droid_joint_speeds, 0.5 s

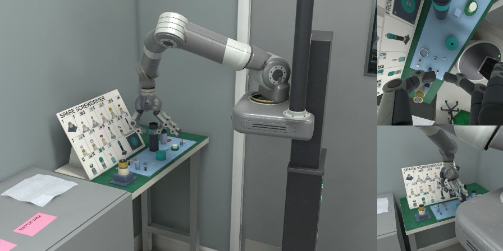R joints -35 63 -60 108 52 65 90, 570 -89 141, 0 0 -100, -97 -23 0, 16, tips 0 -21 158, 30 123 159, 0 18 160, -30 123 159. Torso joints 852. Base. Camera -199 1776 899, 29 -90 -34, -95 -30 0

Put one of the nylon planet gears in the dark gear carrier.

[0.53, 0.00, -0.01, -0.07, -0.05, 0.04, -0.27, 0.93, 0.000, 0.007, 0.001, 0.000, 0.000, 0.000, 0.000, -0.005, -0.002, 0.000, -0.001, 0.000, -0.001, 0.000, 0.000, 0.000]
